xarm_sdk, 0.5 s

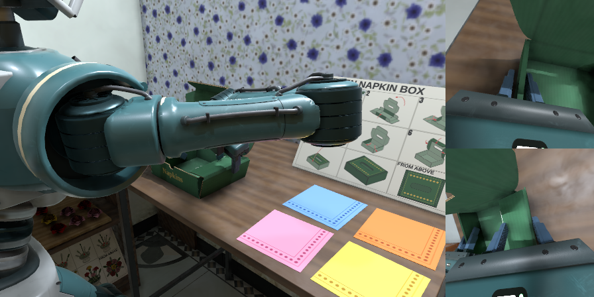R 452 -85 69, 36 33 -87, -1 -93 -36, 52. L 455 125 34, 77 1 -64, -2 -100 -4, 24. Base. Camera -129 -625 421, 67 64 -37, 69 -73 -1
right.set_servo_cartesian([452.3, -84.9, 69.0, -157.8, -19.6, -8.6])
right.set_gripper_position(399)
left.set_servo_cartesian([454.6, 125.1, 33.5, -176.2, -50.2, -4.3])
left.set_gripper_position(184)
base.move(0.0, 0.0, 0.0)

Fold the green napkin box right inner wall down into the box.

right.set_servo_cartesian([452.8, -70.8, 64.9, -170.2, -24.1, -4.9])
right.set_gripper_position(376)
left.set_servo_cartesian([454.8, 126.2, 24.6, -175.4, -51.5, -4.8])
